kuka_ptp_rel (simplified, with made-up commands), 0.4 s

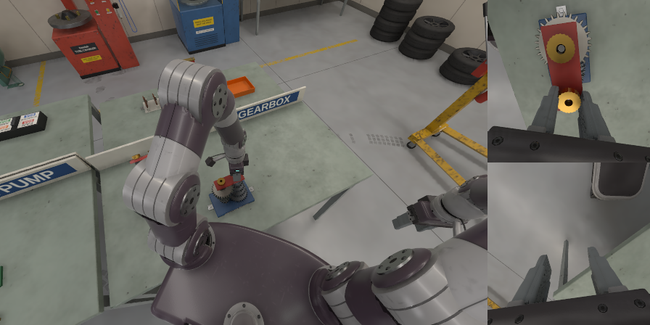R joints 39 3 31 107 0 39 -51, 314 -396 1110, 0 -1 -100, -21 98 -1, 54. L joints -4 12 31 115 0 21 -60, 359 170 1029, 0 0 -100, 90 44 0, 30. Torso joints 826. Base. Camera 10 22 1689, 52 17 -84, 31 -95 0

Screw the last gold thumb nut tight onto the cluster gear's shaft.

L: PTP_REL {A1 0.03, A2 -0.04, A3 0.15, A4 -0.15, A5 0.00, A6 0.07, A7 -41.99}
L: GRIP(0.0)
